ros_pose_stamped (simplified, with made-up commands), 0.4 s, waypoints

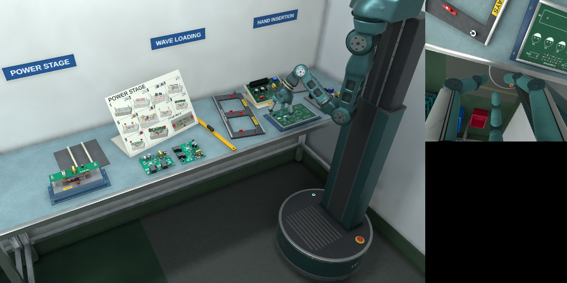R 239 -229 133, 0 0 -100, -96 27 0, 35, tips 0 -26 152, 22 13 153, -23 13 153. Base. Camera 1215 910 1145, -36 -69 -62, -88 47 -1
pose: {position: {x: 0.2388, y: -0.2292, z: 0.1325}, orientation: {x: -0.604, y: 0.797, z: 0.000, w: 0.001}}
gripper: {position: 0.0354}
thumb: {thumb_x: 0.0000, thumb_y: -0.0258, thumb_z: 0.1523}
index: {index_x: 0.0222, index_y: 0.0128, index_z: 0.1526}
middle: {middle_x: -0.0229, middle_y: 0.0133, middle_z: 0.1528}
base: {forward: 0.0000, left: 0.0000, turn_left: 0.000}

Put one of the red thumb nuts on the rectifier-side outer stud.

pose: {position: {x: 0.2399, y: -0.2292, z: 0.1322}, orientation: {x: -0.604, y: 0.797, z: 0.001, w: 0.001}}
gripper: {position: 0.0359}
thumb: {thumb_x: 0.0000, thumb_y: -0.0265, thumb_z: 0.1517}
index: {index_x: 0.0217, index_y: 0.0129, index_z: 0.1522}
middle: {middle_x: -0.0230, middle_y: 0.0130, middle_z: 0.1529}
base: {forward: -0.0785, left: -0.0008, turn_left: 0.020}
